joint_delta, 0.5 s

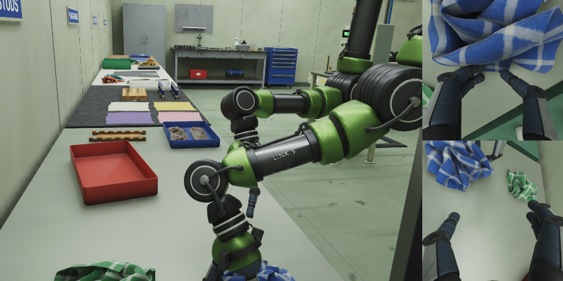R joints -11 -1 93 26 -97 -6, 499 -28 947, 47 54 -70, 83 0 56, 120, tips 0 -69 146, 12 68 146, -12 68 147. L joints -8 27 43 -26 -99 -40, 543 202 843, 0 0 -100, -62 78 0, 26, tips 0 22 146, 12 -21 146, -12 -21 146. Torso joints 800. Base. Camera 707 726 1316, -20 -94 -29, -98 20 4

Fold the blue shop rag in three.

R500500500500500500499t500501500i500500500m500500500 L489507477498499515501t500500500i500500500m500500500 B500500500
